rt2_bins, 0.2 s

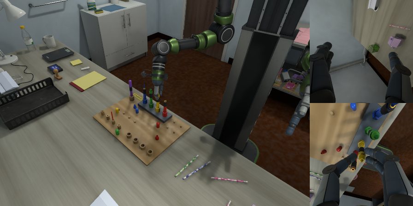R 399 -334 145, -1 -1 -100, -90 -44 1, 17, tips 0 -19 146, 12 15 147, -12 17 147. L 546 222 406, 86 0 -51, -51 0 -86, 126, tips 0 75 145, 12 -74 147, -12 -74 147. Base. Camera 1047 142 775, -60 -46 -65, -60 80 -1

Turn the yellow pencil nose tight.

0 128 128 128 129 129 218 214 128 128 128 128 128 128 128 128 128 128 128 128 128 128 128 0 128 128 128 128 128 128 128 128 128 128 128 128
